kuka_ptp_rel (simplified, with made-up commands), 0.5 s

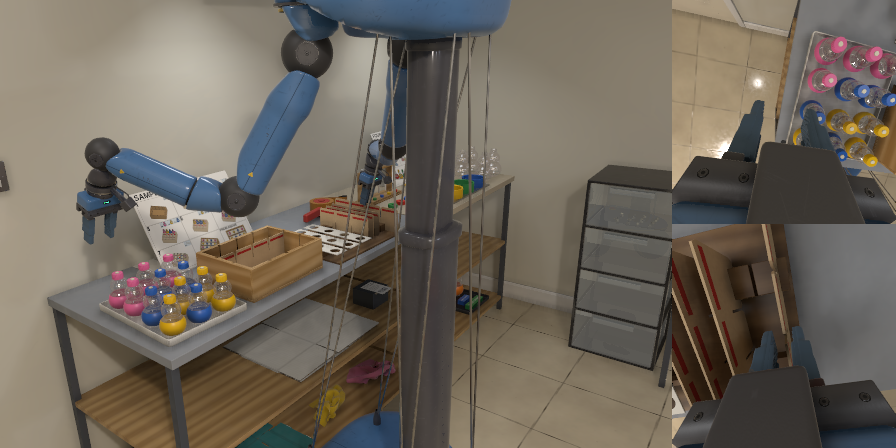R joints 47 27 57 11 -73 -48, 485 -586 114, 26 0 -96, -2 -100 0, 20. L joints 40 23 94 13 -101 -35, 520 519 291, 34 0 -94, 0 -100 0, 44. Torso joints 845. Base. Camera -754 1197 740, 58 -75 -32, -79 -61 -3

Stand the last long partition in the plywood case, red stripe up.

R: PTP_REL {A1 0.11, A2 1.20, A3 -5.33, A4 0.32, A5 4.01, A6 -0.99}
L: PTP_REL {A1 -0.02, A2 -0.02, A3 0.06, A4 -0.01, A5 -0.02, A6 0.02}
